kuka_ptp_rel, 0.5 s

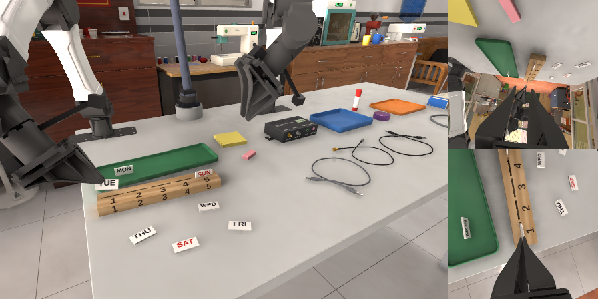R joints -19 22 102 52 60 69, 435 -303 842, 23 45 -86, 97 -1 25, 2. L joints 27 24 78 56 48 -59, 416 20 916, -6 -73 -68, 100 -8 0, 25. Camera 909 -250 1109, -82 35 -45, 40 92 0

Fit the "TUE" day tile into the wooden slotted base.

R: PTP_REL {A1 0.12, A2 0.48, A3 1.08, A4 -1.41, A5 0.00, A6 0.59}
R: GRIP(0.0)
